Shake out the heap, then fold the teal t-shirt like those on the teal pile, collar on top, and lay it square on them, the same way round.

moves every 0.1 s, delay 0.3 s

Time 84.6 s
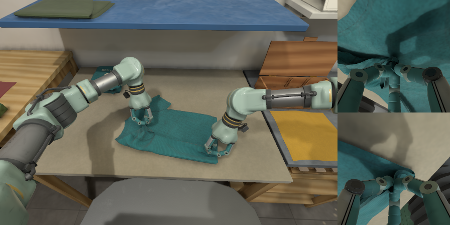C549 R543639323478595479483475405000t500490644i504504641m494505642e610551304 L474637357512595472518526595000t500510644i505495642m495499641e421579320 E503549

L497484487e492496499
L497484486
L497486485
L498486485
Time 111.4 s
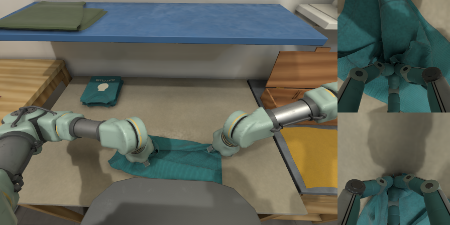C549 R548637327502595531481531407002t500490644i508504643m493504643e608548306 L476637319501597526555478581001t500509644i507496643m493496643e407585313 E503549

R500487502507500499500
R500487503507500499500
R500488503507500499500
R500488503506500500500
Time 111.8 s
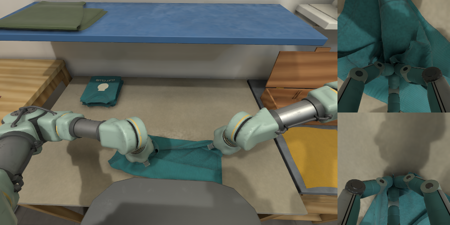C549 R548632328502592539481539410002t500490644i508504643m493504643e609546305 L476637319501597526555478581001t500509644i507496643m493496643e407585313 E503549

R500490502505500500500
R500492501
R500496500502500500500
R500498499
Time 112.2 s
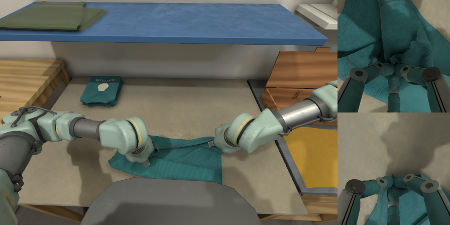C549 R548628330502588547482546413002t500490644i508504643m493504643e609545305 L476637319501597526555478581001t500509644i507496643m493496643e407585313 E503549

hold
hold
hold
hold
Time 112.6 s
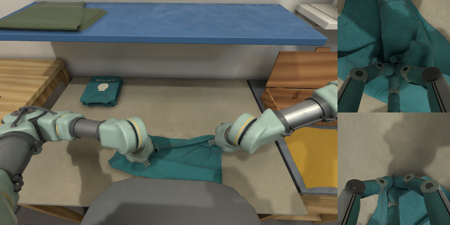C549 R548628330502588547482547414002t500490644i508504643m493504643e609545305 L476637319501597526555478581001t500509644i507496643m493496643e407585313 E503549

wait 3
R500500500501500500500
R500501502502500499500
R501504505505500499500
R502506508507500499500
R503508510509500500500
R503509510509500500500
R502509510510500500500
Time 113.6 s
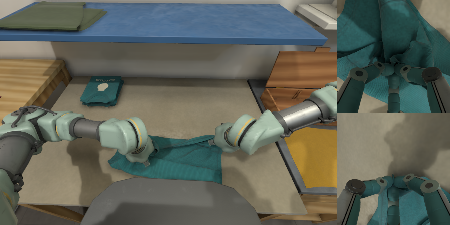C549 R549629332503586552482551416002t500490644i508504643m493504643e609547305 L476637319501597526555478581001t500509644i507496643m493496643e407585313 E503549

R501509508510500499500
R501509508510500499500
R501508507510500499500e501524497
R501508507510500500500e504526494
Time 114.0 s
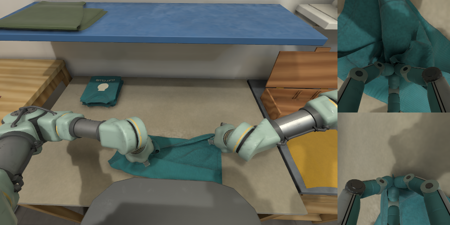C549 R549632336503580560482559421002t500490644i508504643m493504643e610554305 L476637319501597526555478581001t500509644i507496643m493496643e407585313 E503549

R502508505510500500500e504528492
R501508505509500500500e502524494
R501507504509500499500
R500505503507500500500
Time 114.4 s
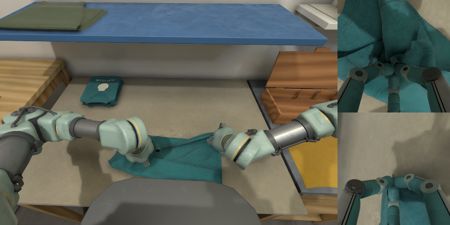C549 R550636339504572569483568429002t500490644i508504643m493504643e610563303 L476637319501597526555478581001t500509644i507496643m493496643e407585313 E503549

R500503500505500500500i477487482
hold
R500498497502500500500
R499496496502500500500
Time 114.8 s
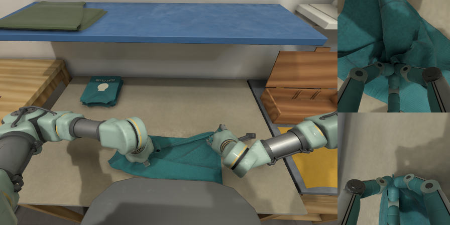C549 R550638341504565576483575436002t500490644i508504643m493504643e610569302 L476637319501597526555478581001t500509644i507496643m493496643e407585313 E503549

R499494494502500500500
R498492493503500499500
R498491491504500500500
R497493489504500500500
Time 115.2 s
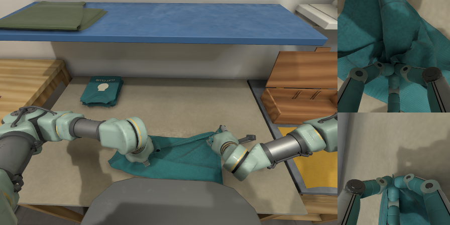C549 R550638340504563577483577438002t500490644i508504643m493504643e611570301 L476637319501597526555478581001t500509644i507496643m493496643e407585313 E503549

R498494488504500500500
R498496488
R497496488502500500500
R497497487
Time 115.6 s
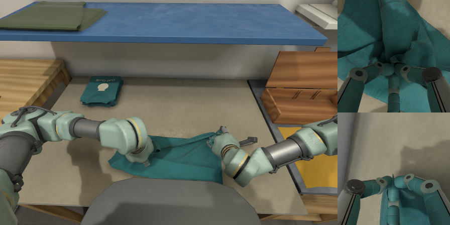C549 R550635337504560580483580442002t500490644i508504643m493504643e611573300 L476637319501597526555478581001t500509644i507496643m493496643e407585313 E503549

R497497486501500500500
R497498486
R497498487e497508499
R497499487501500500500e496508499
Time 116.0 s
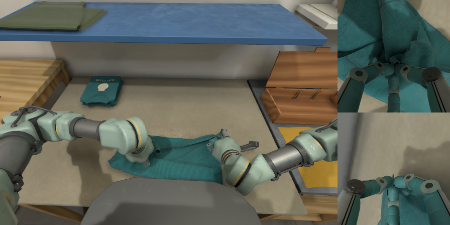C549 R549634333504558581483580443002t500490644i508504643m493504643e611577299 L476637319501597526555478581001t500509644i507496643m493496643e407585313 E503549

R497500487
R498502488
R498503488
R498504489
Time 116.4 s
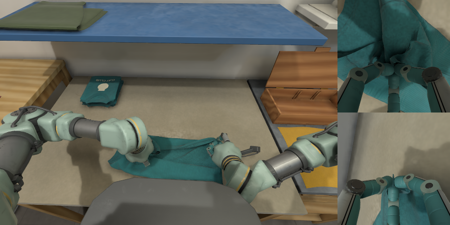C549 R548634328504557582483581444002t500490644i508504643m493504643e610581298 L476637319501597526555478581001t500509644i507496643m493496643e407585313 E503549

R498505489
R498506490
R498506491
R498504494
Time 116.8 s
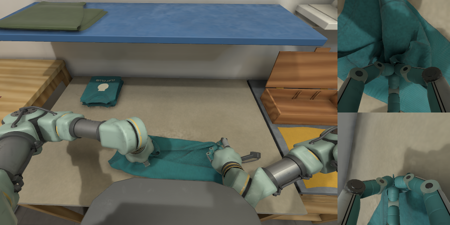C548 R547636325504557582483581444002t500490644i508504643m493504643e609585296 L476637319501597526555478581001t500509644i507496643m493496643e407585313 E503549

R499502496
hold
hold
hold
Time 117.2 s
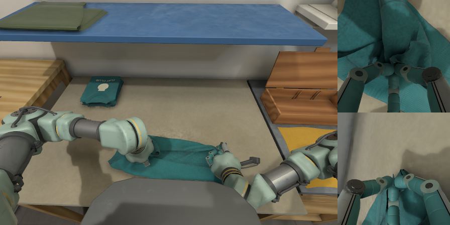C548 R547638323504557582483581444002t500490644i508504643m493504643e609588295 L476637319501597526555478581001t500509644i507496643m493496643e407585313 E503549

hold
R499499499496500500500
R499499499492500500500 L500499498
R499498499488500500500 L500499497
R500499499487500500500e501475512 L500500497
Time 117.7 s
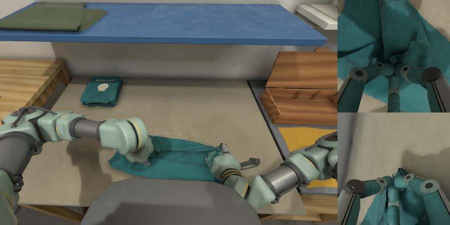C548 R547639322504558581483581443002t500490644i508504643m493504643e609588295 L476637319501597526555478581001t500509644i507496643m493496643e407585313 E503549

R500499499487500500500 L500500497
R499499499488500501500 Lm523513481
R499499498491500501500t500511493i485492489m515491489 L499499497t500489493i485508489m515508489
R499498498494500501500t500495499i502502499m498501499 Lt500505500i502499499m498499499
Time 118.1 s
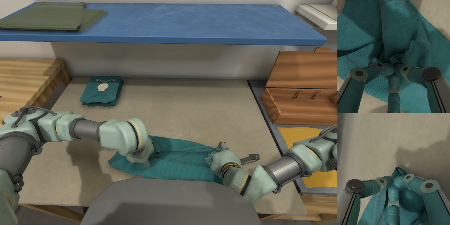C549 R547639322504571570483570430002t500490644i508504643m493504643e609581299 L476637319501597526555478581001t500509644i507496643m493496643e407585313 E503549

R500498498495501500500t500484502i514509503m486509503 Lt500516502i515491503m485491503
R500497498493500500500t500482503i516511504m483511504 L500498498t500518503i517489504m483489504
R499497498492500500500i515509504m485510504 Lt500514503
R499496498491500500500t500495501i507504502m493504502 L500497498t500505501i507496501m493496501
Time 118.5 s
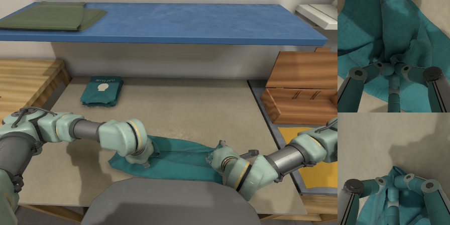C548 R547639322504577564482564425018t500481645i514508644m486508644e610576300 L476637318501597526555478581017t500519645i514493644m486492644e407585313 E503549

R499497497491500500500m498501500 L500497498i502499500m498499500
R499496497490500501500
R500497497490500501500i499499500 L499497498
R499496497490500501500 L499497497
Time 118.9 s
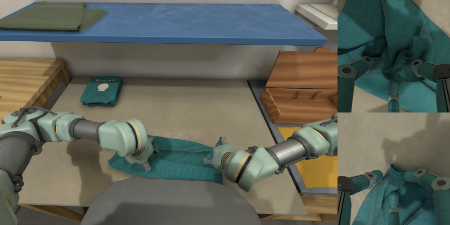C549 R547639321504583556482556419040t500472647i524514647m476514647e610571301 L476637318501597526555478581039t500527647i524486646m476486646e407585313 E503549

R499497497491500500500
R499496497491500500500 L500498497
R499497498491500500500 L500498498
R499497498491500501500 L500498498
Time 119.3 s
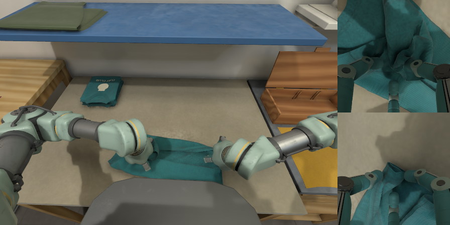C549 R546638320503589546482545413039t500472647i523513647m476514646e611566302 L476636317501597526555478581039t500527647i524486646m476486646e407584313 E503549

R499497498493500501500 L500498498
R500497498495500500500 L500498498
R500497498497500500500 L500497498
R500497498498500500500 L499495498499500499500
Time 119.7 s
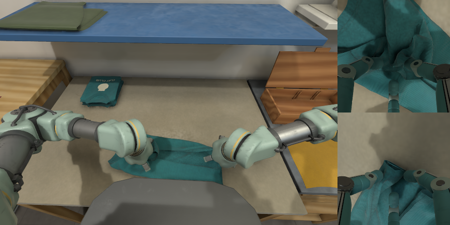C549 R546638319502594535481535408039t500472647i523513647m476514646e612562302 L476636317501597526555478581039t500527647i524486646m476486646e407584313 E503549

R499495497497500500500 L499493498498500499500
R499494497495500500500 L499490499497500500500
R499491497493500500500 L500487498497500500500
R501490496492500500500 L500484498496500500500
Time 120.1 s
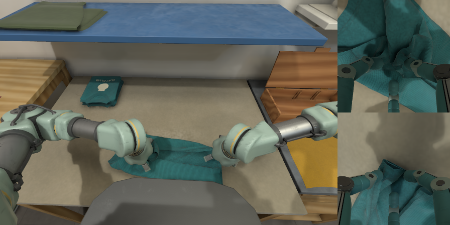C549 R546637319502595532481532407039t500472647i523513647m476514646e612561302 L476635317502597525554479581039t500527647i524486646m476486646e406583313 E503549

R501488496492500500500 L500483498496500500500
R501487496492500500500 L500483499496500500500
R501486497492500501500 L500483499496500500500
R501486497491500501500 L500483499495500500500
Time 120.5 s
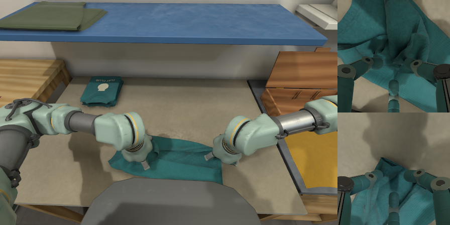C549 R546634317502597524481524405039t500472647i523513647m476514646e612556303 L476630316501598521555482582039t500527647i524486646m476486646e407578315 E503549

R501485498492500501500 L500483500495500500500
R501484498492500500500 L501484500495500500500e501490503
R502483499493500500500 L502484500495500500500
R502483499493501500500 L503484499495500501500
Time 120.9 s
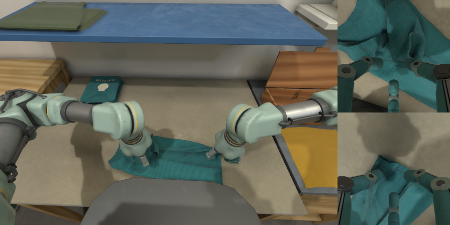C549 R547630316501599513481513403039t500472647i523513647m476514646e613551302 L476625316501599515555487583039t500527647i524486646m476486646e406572317 E503549

R503483498494500500500 L503483499495500501500
R504482498494500500500 L504483499495500500500
R505481498494500500500 L504483500495500500500
R505480499494500501500 L505484500495500500500
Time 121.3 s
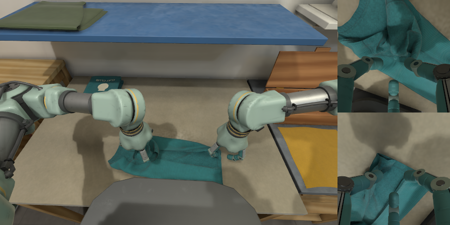C549 R548624316501600505481505402039t500472647i523513647m476514646e614546302 L477619316501600509555492583039t500527647i524486646m476486646e408567319 E503549

R505481499495500501500 L504486500495500500500
R504483499496500500500 L504488499496500500500
R503488499497500500500 L503491499497500500500
R502492499 L502493499
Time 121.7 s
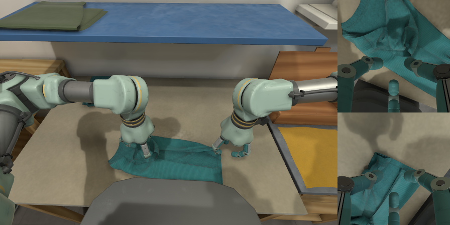C549 R550617316500600497481497402039t500472647i523513647m476514646e615541300 L479614316501600502555498584039t500527647i524486646m476486646e409562320 E503549

R501496499499500500500
hold
hold
hold
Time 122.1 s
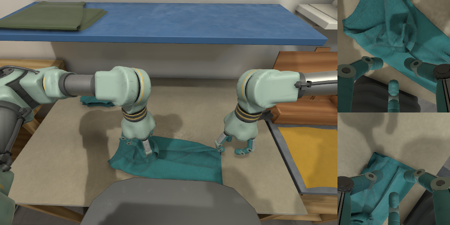C549 R550614315500600495481495402039t500472647i523513647m476514646e616539299 L479612316501600500555500584039t500527647i524486646m476486646e410560321 E503549

B497497502
B488490509
B475480519
B464470527
B458464532
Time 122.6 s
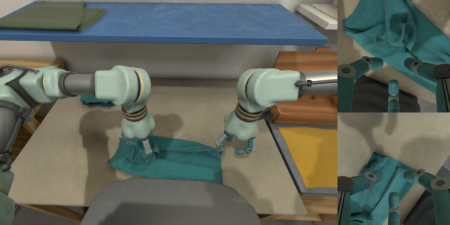C549 R551614315500600494481495402039t500472647i523513647m476514646e617538297 L480612316501600499555500584039t500527647i524486646m476486646e411560319 E503549

B457463532
B462468529
B472477521
B486488512
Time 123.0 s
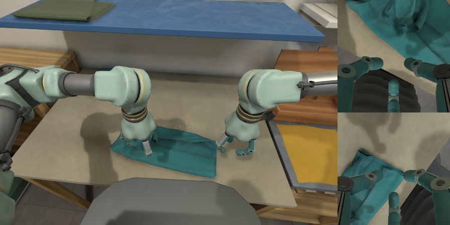C548 R550614316500600496481496402039t500472647i523513647m476514646e615538301 L479611316500600501555499584039t500527647i524486646m476486646e409559326 E503549

hold
hold
hold
R501497496500500500500
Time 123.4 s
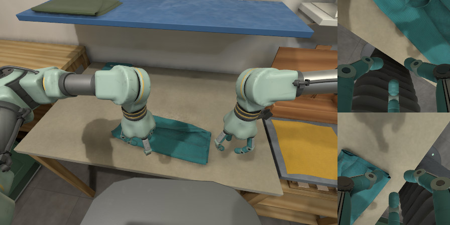C548 R550614317500600495481495402039t500472647i523513647m476514646e614539301 L479612318500600500555500584039t500527647i524486646m476486646e408560322 E503549

hold
hold
hold
hold
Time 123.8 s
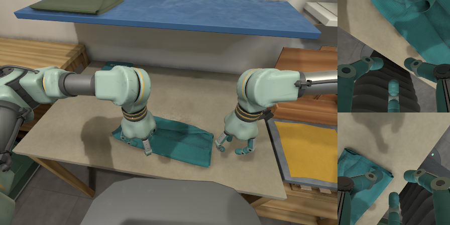C549 R551614315500600495481495402039t500472647i523513647m476514646e616538298 L480612316501600500555500584039t500527647i524486646m476486646e410560321 E503549

hold
hold
hold
R500499499t500498500i502501500m498501500 L501499498t500502500i502499500m499499500
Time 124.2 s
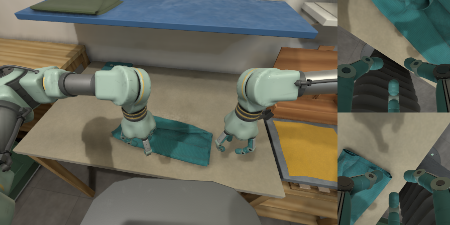C549 R551614316500600494481495402039t500472647i523513647m476514646e616538299 L480612316501600500555500584039t500527647i524486646m476486646e410560321 E503549

R500499501 L502499498500499500500m498499500
R500499503500500501500 L504499499501497500500
R500499505i501501500 L506499499501495500500
R500500507500499501500 L509499498502494500500
